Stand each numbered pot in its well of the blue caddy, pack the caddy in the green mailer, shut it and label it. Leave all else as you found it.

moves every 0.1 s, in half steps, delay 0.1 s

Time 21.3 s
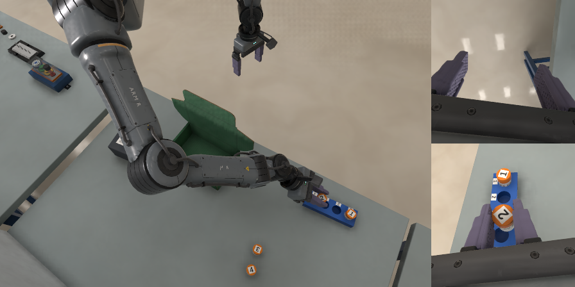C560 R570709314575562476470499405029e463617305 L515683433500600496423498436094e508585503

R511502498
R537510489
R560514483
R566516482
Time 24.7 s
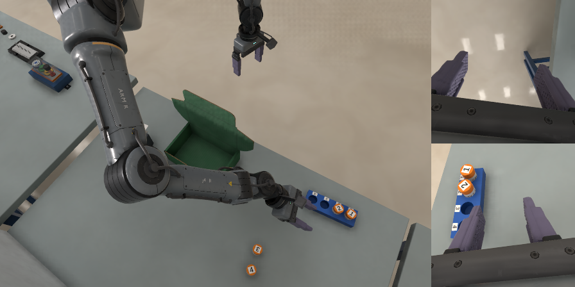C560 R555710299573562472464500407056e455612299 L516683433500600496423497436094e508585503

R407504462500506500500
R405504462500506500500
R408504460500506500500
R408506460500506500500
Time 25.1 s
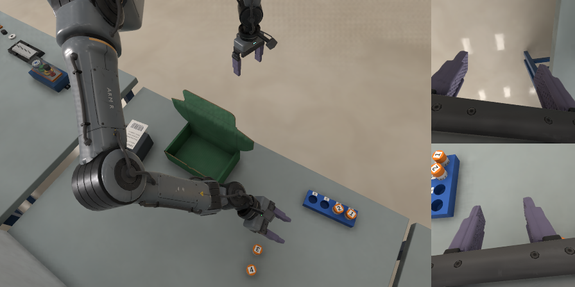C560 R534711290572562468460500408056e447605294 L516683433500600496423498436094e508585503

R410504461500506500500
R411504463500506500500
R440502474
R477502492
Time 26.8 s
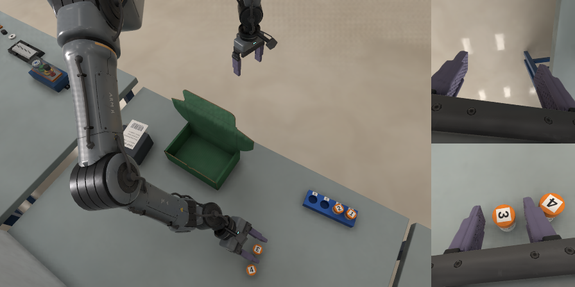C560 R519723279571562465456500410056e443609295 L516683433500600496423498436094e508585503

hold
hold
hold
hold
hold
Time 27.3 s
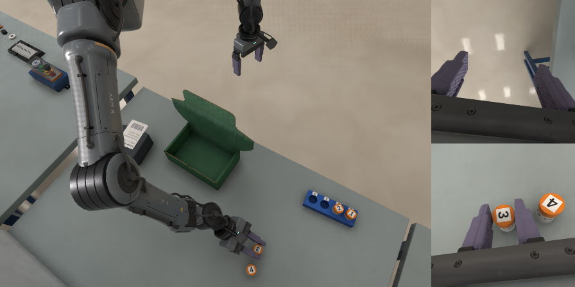C560 R519723279571562465456500410029e443609295 L516683433500600496423498436094e508585503

R500480500
R500442498500500500497
R506424501
R516432513
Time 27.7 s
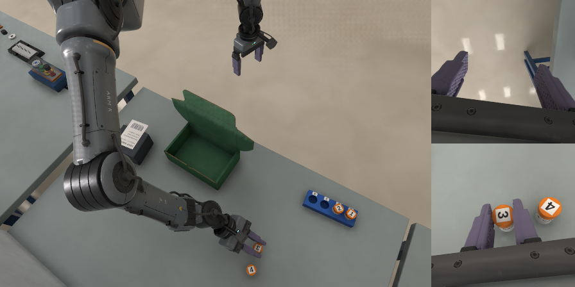C560 R519717279571562465456500410029e442604293 L516683433500600496423498436094e508585503

R536456535500496500500
R557482553500494500500
R569500566500492500500
R573504569500492500500e528534513
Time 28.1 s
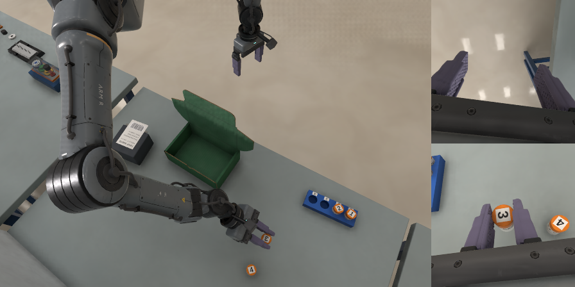C560 R526707286571562467458500409029e443597291 L516683433500600496423498436094e508585503

R571504568500492500500
R571504566500492500500
R569506568502494500500
R571504568502494498500
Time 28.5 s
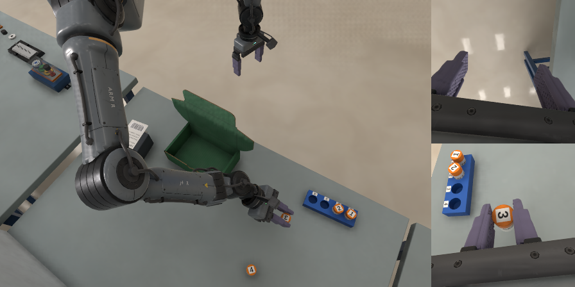C560 R542708301573562471464499407029e449605295 L516683433500600496423498436094e508585502

R573504569500492500500
R571504568500492500500
R554502551500494500500
R524502523
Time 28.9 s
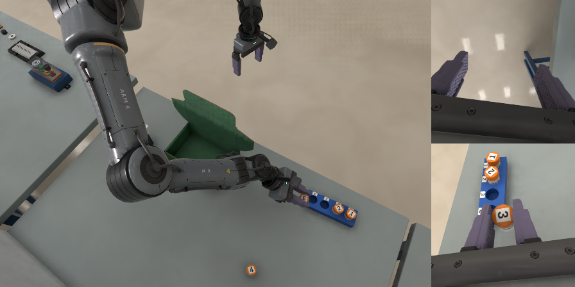C560 R558709316575561475469500405029e457615301 L516683433500600496423498436094e508585502

R504500503
hold
hold
hold
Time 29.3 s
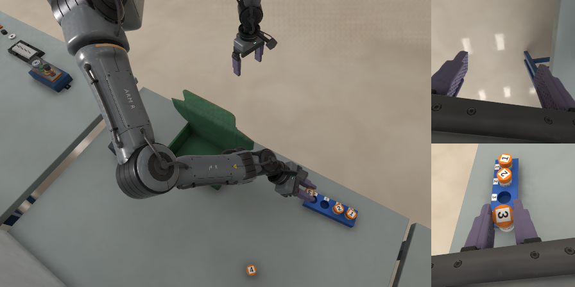C560 R561709319575562476470500405029e458617302 L515683433500600496423498436094e508585502

R528506491
R558514482
R570514483
R562516483
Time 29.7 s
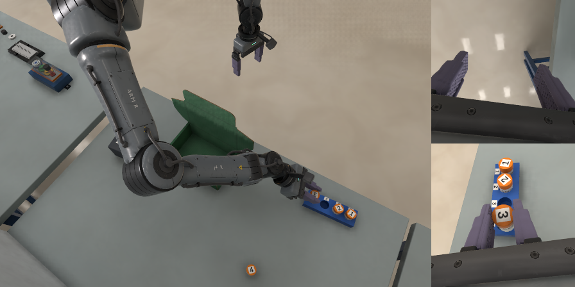C560 R568711317575562476470500405029e462619305 L515683433500600496423498436094e508585502

R539522487
R518524493
R504524499
R502524500
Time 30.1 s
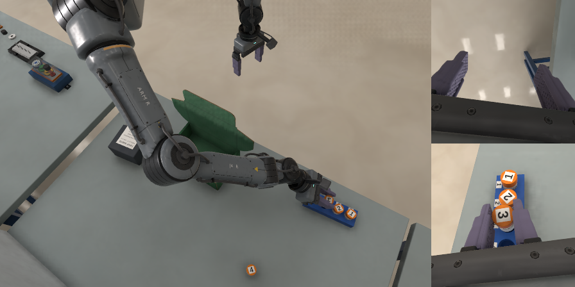C560 R577716315575562476470500405029e468624312 L516683433500600496423498436094e508585502

R500528500
R500528500
R498518500
hold
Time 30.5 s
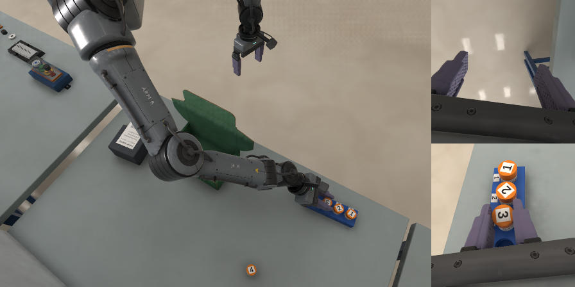C560 R577722314575562476470500405029e469628316 L516683433500600496423498436094e508585502

R500500500
hold
R500500500500500500527
hold
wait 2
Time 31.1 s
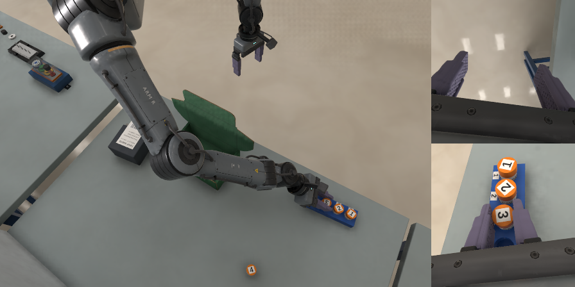C560 R577722315575562476470500405029e469628316 L516683433500600496423498436094e508585503

hold
hold
hold
hold
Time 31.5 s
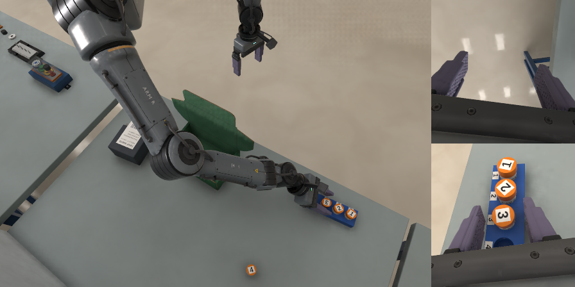C560 R577722315575562476470500405056e469628316 L516683433500600496423498436094e508585503

R500494500
R491464502
R482434501
R464440485
R448462472
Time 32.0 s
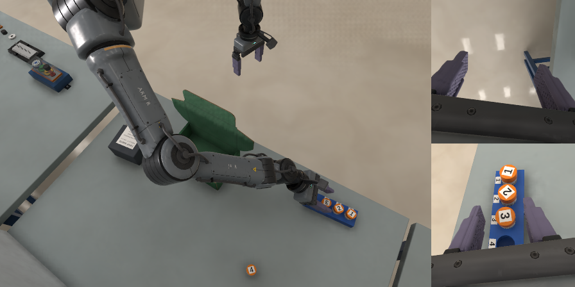C560 R575715315575562476470500405056e466623310 L516683433500600496423498436094e508585503

R432486459500502500500
R426498448
R423504443
R423504443500502500500
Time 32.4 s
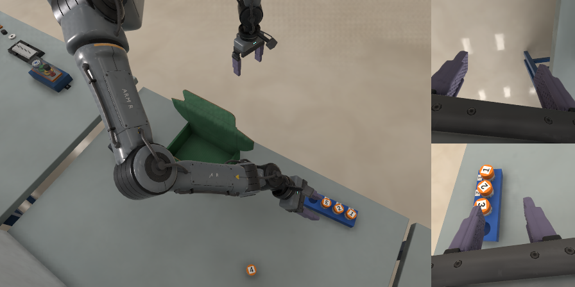C560 R561710306575562475469500405056e457614301 L516683433500600496423498436094e508585503

R421504443
R421504443
R423504443500502500500
R423504443
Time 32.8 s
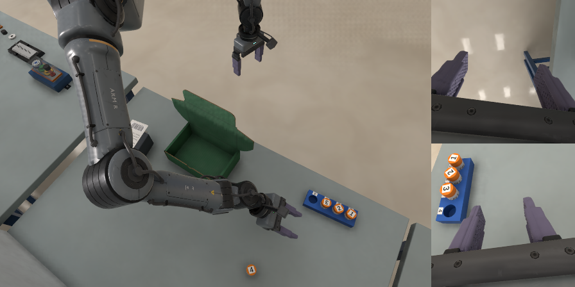C560 R544711293575562475468500405056e448606295 L516683433500600496423498436094e508585503

R421504443
R421504443500502500500
R423504443
R423504443
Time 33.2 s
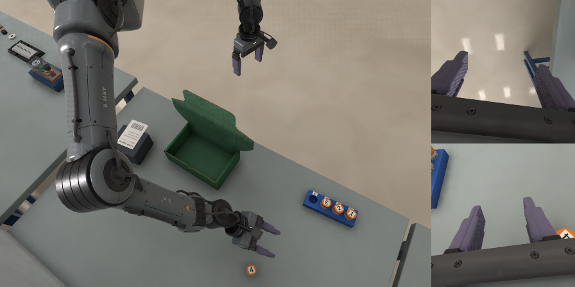C560 R526711280574562474467500406056e443600292 L516683433500600496423498436094e508585503

R421504443500502500500
R428504448
R457502470
hold
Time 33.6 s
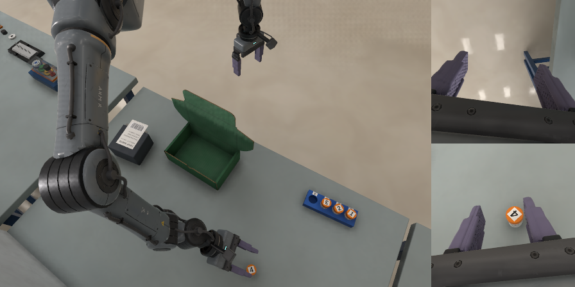C560 R509712268574562473466500406056e439596291 L515683433500600496423498436094e508585503

R500502500
hold
R500504500
R513518496
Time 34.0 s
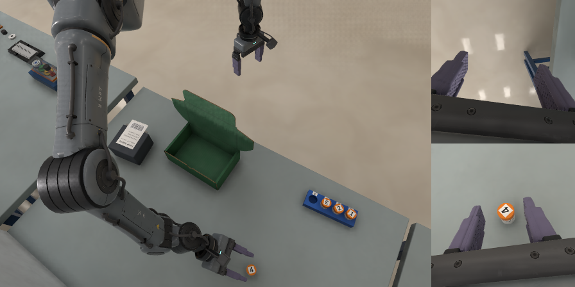C560 R507712267574562473466500406056e439596291 L516683433500600496423498436094e508585503

R526534491
R526536491
R520534492
R509530494e512532512
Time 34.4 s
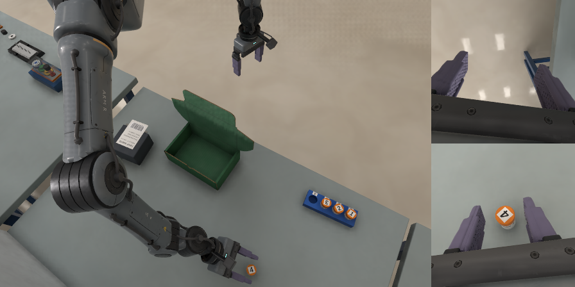C560 R512718265574562473466500406056e440603293 L516683433500600496423498436094e508585502

R502524500
R502512500
hold
hold
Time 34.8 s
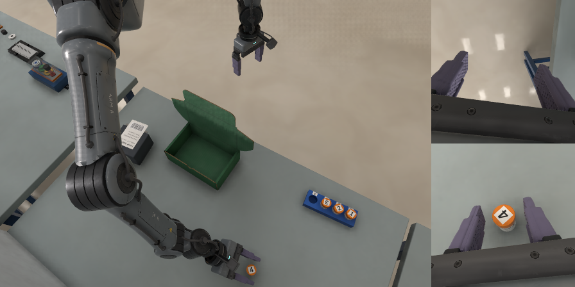C560 R513723265574562473466500406056e441609295 L516683433500600496423498436094e508585502

hold
R500500500500500500471
hold
hold
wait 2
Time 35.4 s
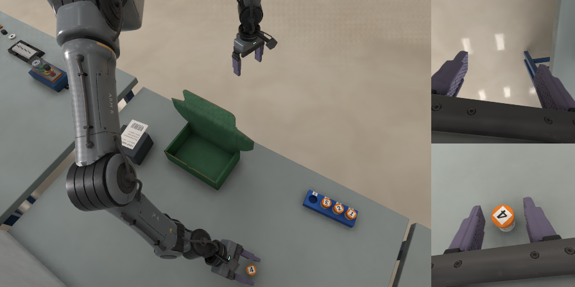C560 R513723264574562473466500406055e441609295 L516683433500600496423498436094e508585502

hold
hold
hold
R500494500500500500497
R500460500
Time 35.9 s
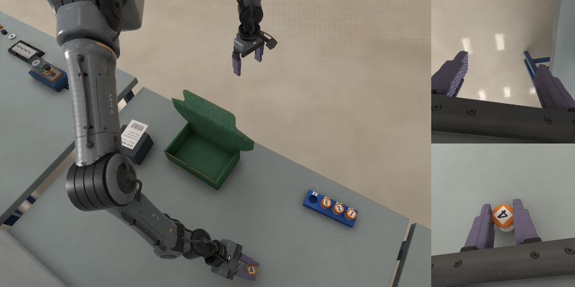C560 R513723264574562473466500406029e441609295 L516683433500600496423498436094e508585503

R502428502
R510424510
R521442530
R536472558
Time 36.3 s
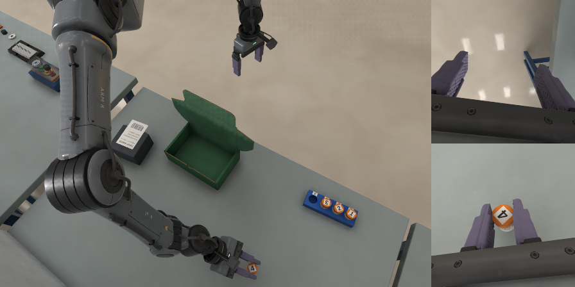C560 R514711265574562473465500406029e440596291 L516683433500600496423498436094e508585503

R551494575500498500500
R558504584
R556504584500498500500
R554504583
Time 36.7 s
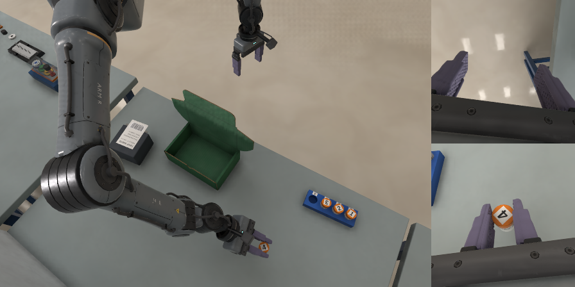C560 R524708281574562473466500406029e442595291 L516683433500600496423498436094e508585502

R556504584500498500500
R556504584
R556502584500498498500
R556504584
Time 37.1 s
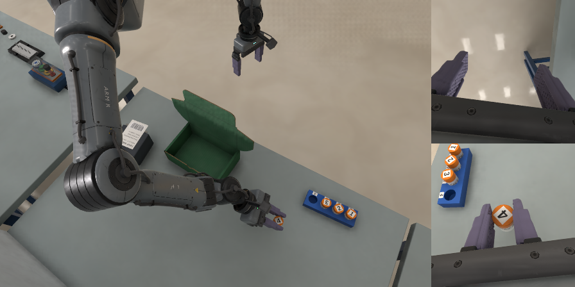C560 R536708299574562474467500405029e446603293 L516683433500600496423498436094e508585502

R556504584500498500500
R556502584500496500500
R551502577e536536527
R532502547
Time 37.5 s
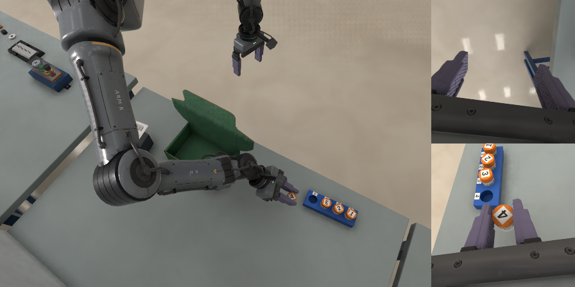C560 R548709318575561476469500405029e452613299 L516683433500600496423498436094e508585502

hold
hold
hold
R530506491
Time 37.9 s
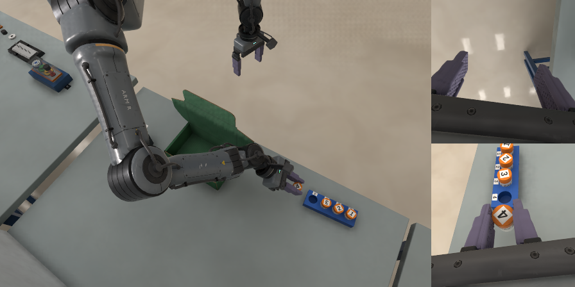C560 R552709324575561476470500405029e455616301 L515683433500600496423498436094e508585502

R559514480
R567514478
R559516480
R539522487
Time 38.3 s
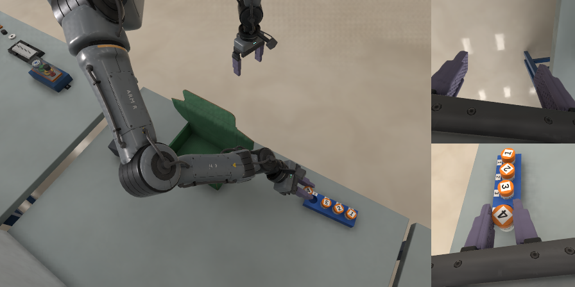C560 R563712321575561476470500405029e459619305 L516683433500600496423498436094e508585502

R519526495
R506524499
R500522500
R498526498
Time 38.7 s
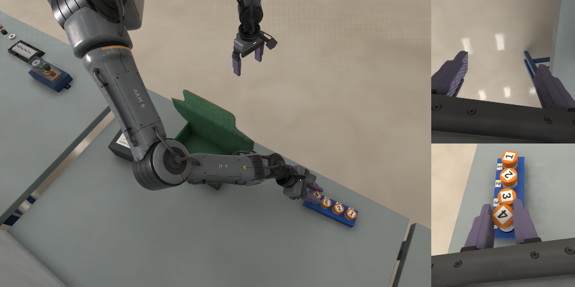C560 R568717319575561476470500405029e463624309 L516683433500600496423498436094e508585502

R498530500
R500520500
hold
hold
